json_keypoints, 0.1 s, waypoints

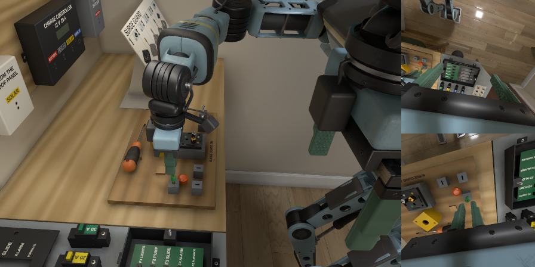R 527 72 101, 0 0 -100, 4 100 0, 15. L 327 351 351, 0 0 -100, 0 100 0, 110. Base. Camera 468 561 578, -1 -79 -62, -100 -1 2
{"right": {"points": [526.5, 72.0, 220.5, 526.1, 54.9, 100.5, 527.7, 89.5, 100.6]}, "left": {"points": [327.2, 350.5, 471.3, 327.2, 415.5, 351.3, 327.3, 285.5, 351.3]}, "base": [0.0, 0.0, 0.000]}

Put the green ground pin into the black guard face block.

{"right": {"points": [525.5, 70.9, 198.0, 524.9, 50.3, 78.0, 526.8, 92.0, 78.1]}, "left": {"points": [327.3, 350.5, 471.2, 327.2, 415.5, 351.2, 327.2, 285.5, 351.2]}, "base": [-0.6, -0.2, 0.000]}
